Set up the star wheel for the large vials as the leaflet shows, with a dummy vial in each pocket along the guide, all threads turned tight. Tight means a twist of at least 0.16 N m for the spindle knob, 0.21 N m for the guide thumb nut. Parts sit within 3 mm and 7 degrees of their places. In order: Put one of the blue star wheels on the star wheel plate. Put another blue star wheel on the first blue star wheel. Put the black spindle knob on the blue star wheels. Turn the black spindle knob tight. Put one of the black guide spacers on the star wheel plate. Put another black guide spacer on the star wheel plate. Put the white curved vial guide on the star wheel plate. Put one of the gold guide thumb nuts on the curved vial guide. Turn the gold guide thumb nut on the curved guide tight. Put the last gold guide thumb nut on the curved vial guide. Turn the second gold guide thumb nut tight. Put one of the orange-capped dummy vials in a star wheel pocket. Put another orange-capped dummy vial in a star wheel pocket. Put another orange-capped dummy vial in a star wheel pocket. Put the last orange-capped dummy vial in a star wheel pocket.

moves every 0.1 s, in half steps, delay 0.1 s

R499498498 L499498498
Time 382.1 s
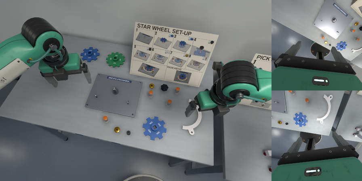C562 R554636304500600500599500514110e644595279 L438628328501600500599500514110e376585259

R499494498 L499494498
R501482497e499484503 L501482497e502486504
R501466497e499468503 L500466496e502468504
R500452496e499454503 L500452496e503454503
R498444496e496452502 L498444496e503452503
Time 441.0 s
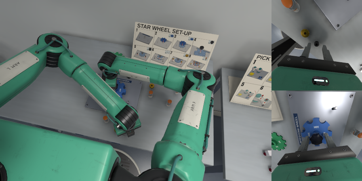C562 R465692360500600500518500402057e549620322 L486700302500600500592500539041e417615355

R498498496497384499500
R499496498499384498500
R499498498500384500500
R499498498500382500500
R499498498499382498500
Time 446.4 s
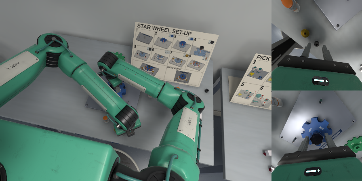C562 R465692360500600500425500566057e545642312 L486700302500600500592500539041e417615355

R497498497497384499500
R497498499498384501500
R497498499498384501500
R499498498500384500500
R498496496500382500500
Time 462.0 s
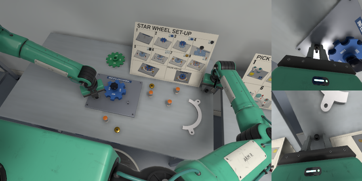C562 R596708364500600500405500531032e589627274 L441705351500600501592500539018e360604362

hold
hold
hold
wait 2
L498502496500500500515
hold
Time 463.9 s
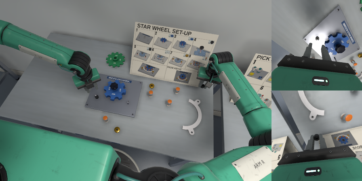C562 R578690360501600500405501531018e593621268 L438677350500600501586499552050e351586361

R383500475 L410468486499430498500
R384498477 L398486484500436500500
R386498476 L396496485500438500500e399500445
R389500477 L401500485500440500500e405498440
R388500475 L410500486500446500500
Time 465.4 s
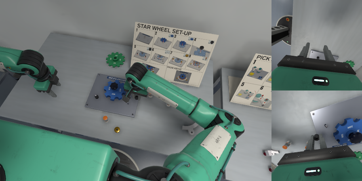C562 R490690343501600499405501531018e567642293 L399674345500600500509500600050e312587338

R466518490
R487514495
hold
hold
hold
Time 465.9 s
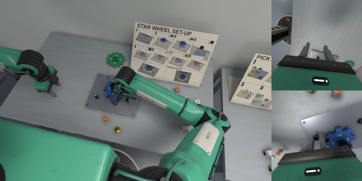C562 R483693341500600499405500531018e564645294 L399674345500600500509500600050e312587338

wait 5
R503500497 L504498498
hold
R503500497
hold
hold
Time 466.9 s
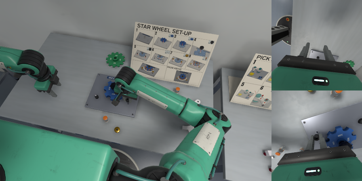C562 R484693341500600499405500531018e564645294 L399674345500600500509500600050e312587338

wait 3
R501506502502500499500
R501512502
R500512500
R500510500
R501508497
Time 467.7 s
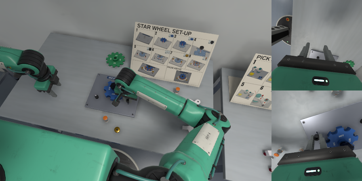C562 R484696342500600500405500531018e564646293 L399674345500600500509500600050e312587338

R501508497
hold
hold
hold
R501518497
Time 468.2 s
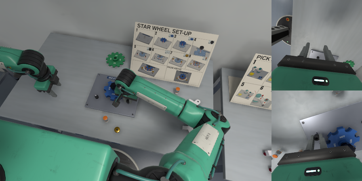C562 R484697342500600500405500531018e564646293 L399674345500600500509500600050e312587338

R501536497
R501538497
R501528497
R501514497
R499504498
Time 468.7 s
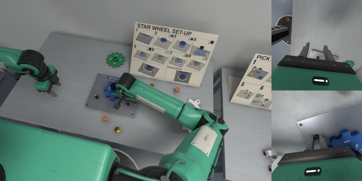C562 R484704341500600500405500531018e563648291 L399674345500600500509500600050e312587338

hold
hold
R499502498500500500516
hold
hold
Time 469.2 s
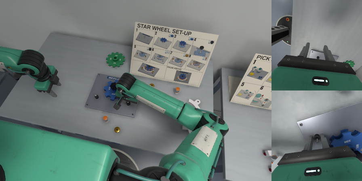C562 R484704342500600500405500531034e563648291 L400674345500600500509500600050e313587338

R499502498
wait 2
R499470498
R499436498
R508408499500498500500
R524402494500496500508
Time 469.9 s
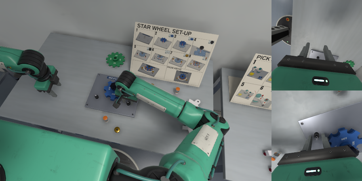C562 R484696342500600500405500531034e565645293 L399674345500600500509500600050e312587338

R557420491500492500500
R588448487500490500500
R608474483498488501500
R613490481498488501500
R612496483500490500500
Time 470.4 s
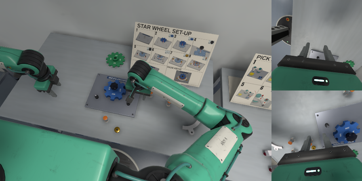C562 R504681339500600500403500523042e581633282 L400674345500600500509500600050e312587338

R612498483499490498500
R612498483499490498500
R613498485500490500500
R613498485500488500500e541448431
R612498483500488500500e535448433
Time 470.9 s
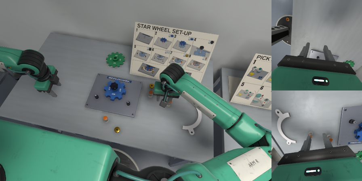C562 R534681336500600500401500513042e595620262 L400674345500600500509500600050e312587338

R610498484500490500500e528454436
R610498484500490500500e521458441
R611500486499490498500
R610506484499490498500
R600524484500488500500
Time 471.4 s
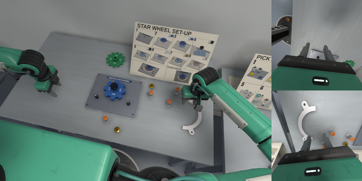C562 R564681332500600500400500503042e601609246 L400674345500600500509500600050e313587338

R586546488502488499500
R553570491
R520580496
R502568499500498500500
R497546499
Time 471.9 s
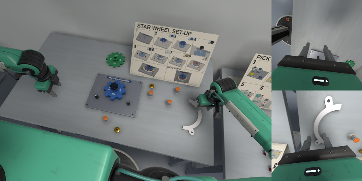C562 R579697330500600500400500497042e600612244 L400674345500600500509500600050e313587338

R497522497
hold
R499498498
hold
hold
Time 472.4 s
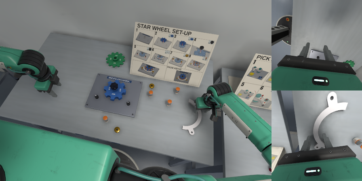C562 R579702330500600500400500496042e600613244 L400674345500600500509500600050e313587338

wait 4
R497498499
R496498500
hold
hold
hold
R502510499
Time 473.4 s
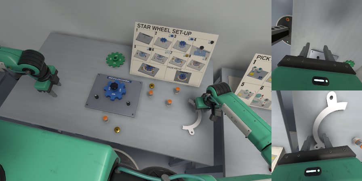C562 R579702330500600500400500496042e600613245 L400674345500600500509500600050e313587338

R505524502
R503526501
R500520500
R499510498
hold
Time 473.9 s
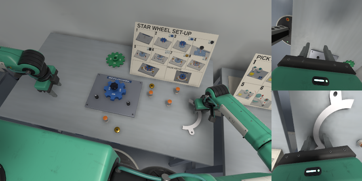C562 R580707331500600500400500496042e599616246 L400674345500600500509500600050e313587338

hold
R499496498499502498460
R497498499499502498460
R497498499500500500464
hold
hold
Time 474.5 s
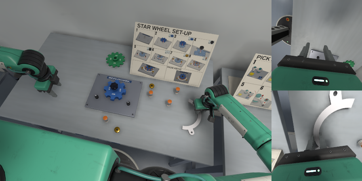C562 R580707331500600500400500497018e599616246 L400674345500600500509500600050e313587338

hold
R500468500
R497434499
R495406498500502500500
R484400498500508500500
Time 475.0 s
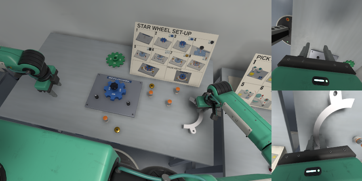C562 R579696331500600500400500497018e601611244 L400674345500600500509500600050e313587338

R456412503500526500500
R424436506500540500500
R402464509500542500500e494516537
R394484510500540500500e490526548
R388496508500538500500
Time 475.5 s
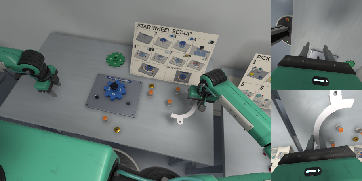C562 R560681333501600500404501528018e600612249 L400674345500600500509500600050e313587338

R388498508501538502500
R388498508501538502500
R389498509501538502500
R391500509500536500500
R390500507500536500500
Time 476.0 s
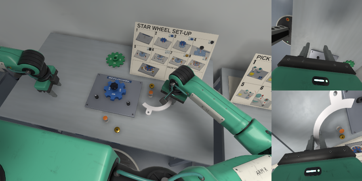C562 R531681335500600500419500559018e593625265 L400674345500600500509500600050e313587338

R388498508500538500500e451550575
R389498509501538502500e445548575
R391498509501538502500e437550572
R390500507501538502500e430548571
R390500507500538500500e423548569
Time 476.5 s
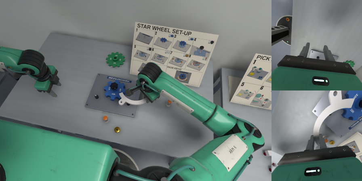C562 R501681338500600500445500583018e577638284 L400674345500600500509500600050e313587338

R391500509502538499500e422532574
R391502509503538501500e424518573
R395506507501536502500e420522562
R411524505501534502500
R432542503501530502500
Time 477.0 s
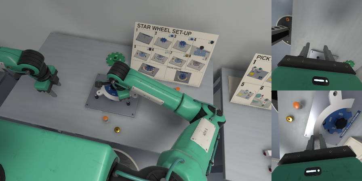C562 R473684340500600500476500597018e556646300 L399674345500600500509500600050e313587338

R461544501501520502500
R484536498
R499520498
hold
R502500499
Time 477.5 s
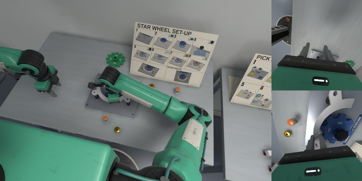C562 R468692340500600500484500599018e551651300 L399674345500600500509500600050e313587338

hold
hold
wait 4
R505498496
hold
hold
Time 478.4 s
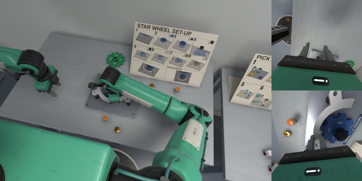C562 R468692340500600500484500599018e552651299 L399674345500600500509500600050e312587338

hold
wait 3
R501506497
R503514497
R503516497
R501512497
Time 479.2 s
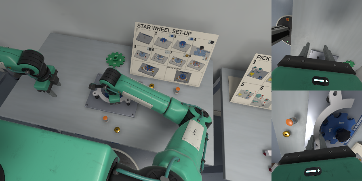C562 R468695340500600500484500599018e552652298 L399674345500600500509500600050e312587338

R501508497
R501506497
hold
hold
hold
R501510497
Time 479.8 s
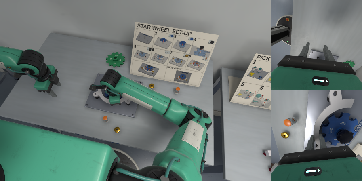C562 R468696340500600500484500599018e552652298 L399674345500600500509500600050e312587338

R501520497
R502520499
R502514499502500499500
hold
hold
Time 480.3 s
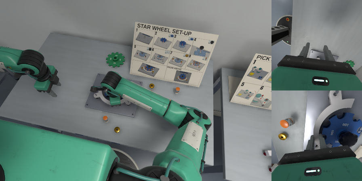C562 R468700340500600500484500599018e552653297 L399674345500600500509500600050e312587338

hold
R502502499499500498510
L501498497
hold
R501500497
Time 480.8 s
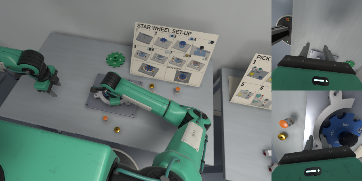C562 R468701340501600500484500599028e551653297 L399674345500600500509500600050e312587338

hold
hold
hold
R501466497
R502434499501496502500
R505420502500482500500
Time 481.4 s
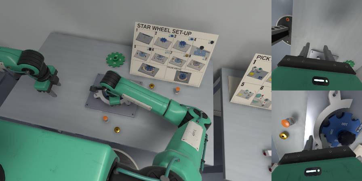C562 R468694340500600500483500599028e552651299 L399674345500600500509500600050e312587338

R513424505498462501522 L507500495
R522440510498436501500 L527504482500498500500
R530460516500416500500 L554510469500494500500
R541474520499406498500 L579514456500492500500
R549482525497404499500 L591516449500492500500e600526569
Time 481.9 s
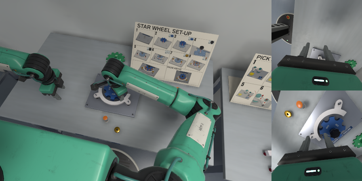C562 R475680344500600500430500571050e559638305 L409676339500600500506500600050e322590346

R556488531498404501500 L594518445500492500500e612530566
R559492532498404501500 L596518445500490500500e613536559
R559496532500404500500 L596518445502490499500e620540549
R557498533500404500500 L594518445502490499500e620544539
R557498533500404500500 L594518445499492498500e620542528
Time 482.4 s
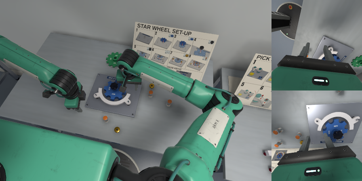C562 R490679353500600500400500490050e569626304 L435682325500600500497500600050e354600361

R557496533500402500500 L594518445499492498500
R557496533500402500500 L593518448500490500500
R557498533499404498500 L592520446500490500500
R557500533500404500500 L592520446501492497500
R557502533498404501500 L589526448501492497500
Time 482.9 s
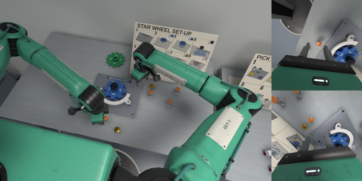C562 R505679363500600500445500417050e576617301 L460687312500600500489500599050e385612362

R552508530500404500500 L574540458499492498500
R545514525499404498500 L550554470500492500500e558542478
R534524520499406498500 L524552484e530532483
R524536516500414500500 L508540492e509524490
R512560508500446500500 L499522498e498512496
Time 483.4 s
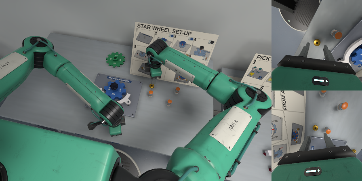C562 R517685369500600500527500404050e578614300 L472699305499600500483500599050e400622358

R505576502
R502568499
R500546500
R497520499
R497506497
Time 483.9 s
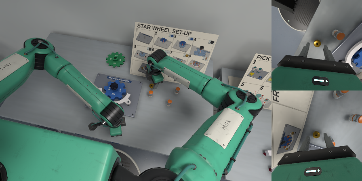C562 R518700370500600500535500406050e576620300 L472700305500600500484500599050e400623357

hold
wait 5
L497500499
R496496500 L495500498
hold
R495498498 L496498500
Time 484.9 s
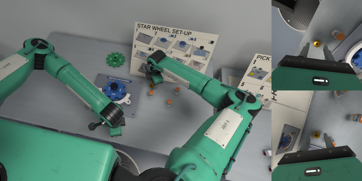C562 R518700370500600500534500406050e576620300 L472700305500600500484500599050e399623357

hold
hold
L497516499
L496532500
L496534500
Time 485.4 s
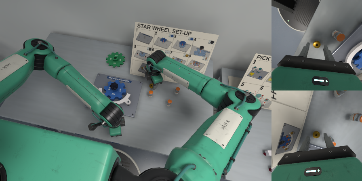C562 R517700370500600500534500406050e575620300 L471704305500600500484500599050e399624357

L496528502
L497520499
L499512498
hold
hold
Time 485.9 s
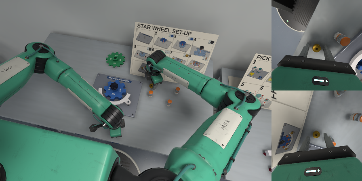C562 R517700370500600500534500406050e575620300 L471708305500600500484500599050e398627356

L499504498502500499460
L499504498502500499460
L498504501502500499464
hold
hold
hold
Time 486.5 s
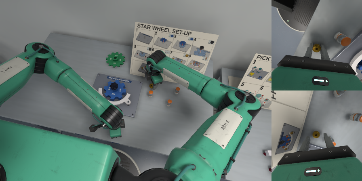C562 R517700370500600500534500406050e575620300 L471708305500600500484500599027e398627356

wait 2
L498474501
L497444503500496500500
R497496499 L490426508500476500500
L483430516500452500500
L474446532500430500500e453488511
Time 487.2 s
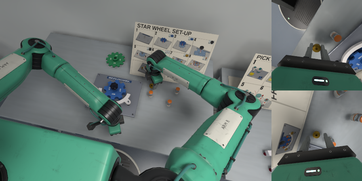C562 R517700370500600500534500406050e575620300 L470695307501600500467500594027e395622358

L465464547500414500500e438498507
L457480557500408500500e423506502
L452492566500406500500
L451498568500406500500
L451498568500408500500
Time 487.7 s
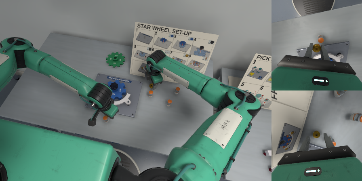C562 R517700370500600500534500406050e576620300 L459690323500600499408501539027e374624358

L452498568502408499500
L452498568502408499500e428506484
L452500568500406500500e435504484
L452498568500408500500
L456500562500414500500
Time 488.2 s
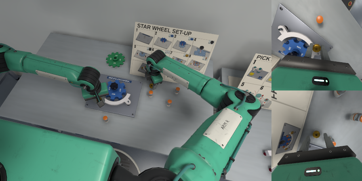C562 R517700370500600500534500406050e576620300 L447690342501600500411500455027e355626354

L461504553500426500500
L475512534500448500500
L485516517501470502500
L496510506503486501500
hold
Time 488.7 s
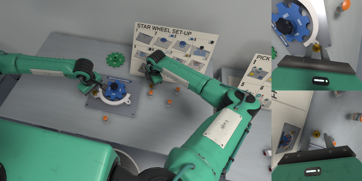C562 R517700370500600500534500406050e576620300 L441693350500600500437500422027e349629350

hold
L498500496
hold
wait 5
L502496499
hold
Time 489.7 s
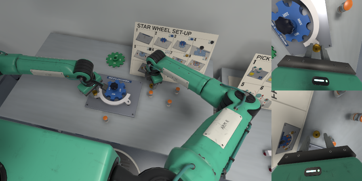C562 R517700370500600500534500406050e576620300 L441693350500600500437500422027e349629350

L499498498
hold
hold
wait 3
L498506501
L498514501
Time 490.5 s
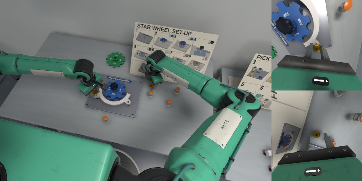C562 R517700370500600500534500406050e576620300 L441693350500600500437500422027e349629350

L498516501
L498512501
L499510498
L499508498
L499506498
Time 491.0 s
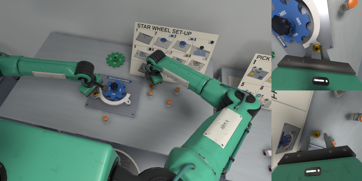C562 R517700370500600500534500406050e576620300 L441697351500600500437500422027e349631349

L499506498
hold
hold
L499502498500550500500e505480511
L498500496500598500500
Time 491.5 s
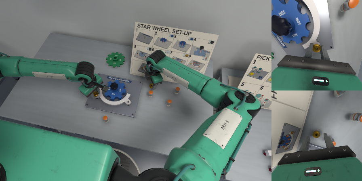C562 R517700370500600500534500406050e575620300 L441698351500600500427500431027e349630350

L497500497500618500500
L497500497500620500500
L497500499501620502500e508460520
L497500499501620502500
L497500499501620502500
